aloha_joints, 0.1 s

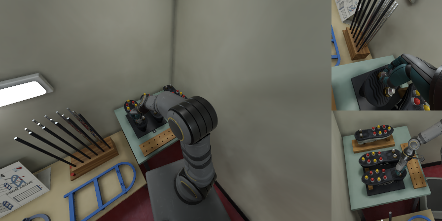R joints -27 11 -13 117 48 26 -68, 463 172 936, -1 0 -100, 73 69 -1, 4, tips 12 28 104, 14 52 105, 6 38 53. Torso joints 520. Base. Camera 13 134 1491, 63 -21 -75, -32 -95 0
[-0.478, 0.200, -0.231, 2.050, 0.842, 0.451, -1.178, 0.05, 0.012, 0.028, 0.104, 0.014, 0.052, 0.105, 0.006, 0.038, 0.053, 0.520, 0.000, 0.000, 0.000]

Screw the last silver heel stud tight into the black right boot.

[-0.906, 0.174, -0.567, 2.113, 0.414, 0.254, -0.392, 0.00, 0.018, 0.062, 0.085, 0.019, 0.022, 0.088, 0.006, 0.038, 0.053, 0.520, 0.000, 0.000, 0.000]
